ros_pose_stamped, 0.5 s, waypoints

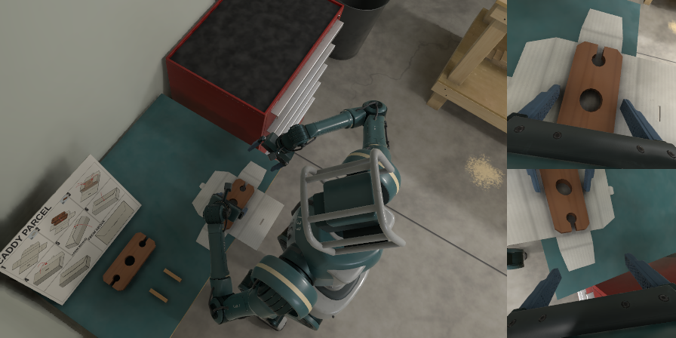R 392 -161 109, 37 32 -87, 89 13 43, 106. L 378 20 22, 8 -56 -82, -99 -14 0, 101. Base. Camera 72 446 1491, 21 -36 -91, -76 -64 8
right_pose: {position: {x: 0.3923, y: -0.1610, z: 0.1094}, orientation: {x: 0.612, y: 0.749, z: 0.251, w: 0.043}}
right_gripper: {position: 0.1060}
left_pose: {position: {x: 0.3782, y: 0.0202, z: 0.0223}, orientation: {x: 0.722, y: -0.624, z: 0.226, w: 0.195}}
left_gripper: {position: 0.1008}
base: {forward: 0.0000, left: 0.0000, turn_left: 0.000}

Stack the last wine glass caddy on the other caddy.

right_pose: {position: {x: 0.3923, y: -0.1609, z: 0.1095}, orientation: {x: 0.612, y: 0.749, z: 0.251, w: 0.043}}
left_pose: {position: {x: 0.4044, y: 0.1012, z: 0.0612}, orientation: {x: 0.723, y: -0.625, z: 0.224, w: 0.190}}
left_gripper: {position: 0.1061}
base: {forward: -0.0001, left: -0.0002, turn_left: 0.000}
